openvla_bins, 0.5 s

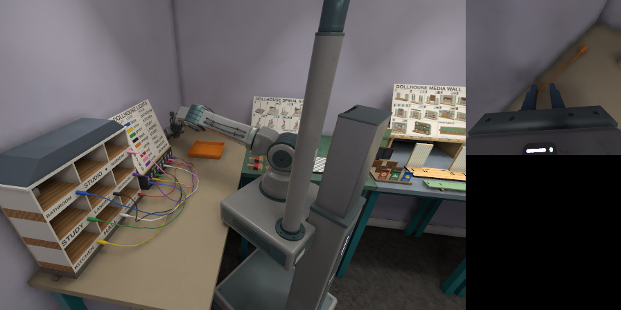R -394 -116 1394, -43 35 83, 79 -29 54, 25. Base. Camera 1426, 2 -87 -49

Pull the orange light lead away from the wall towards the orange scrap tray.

119 144 136 128 128 128 57 128 128 128
